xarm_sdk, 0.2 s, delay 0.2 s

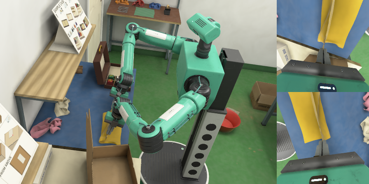R 520 54 875, 28 16 -95, 96 1 29, 2. L 513 281 873, 28 15 -95, -96 -1 -28, 2. Base. Camera 417 1350 2007, -3 -79 -61, -99 -6 13
right.set_servo_cartesian([519.7, 53.7, 875.5, 162.9, -8.6, 93.3])
right.set_gripper_position(13)
left.set_servo_cartesian([513.2, 281.0, 873.4, -163.3, 8.1, -86.8])
left.set_gripper_position(13)
base.move(0.0, 0.0, 0.0)

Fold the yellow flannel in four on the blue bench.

right.set_servo_cartesian([493.7, 54.1, 851.3, 155.8, -8.2, 94.3])
right.set_gripper_position(29)
left.set_servo_cartesian([485.7, 280.3, 849.7, -156.2, 7.6, -85.8])
left.set_gripper_position(29)
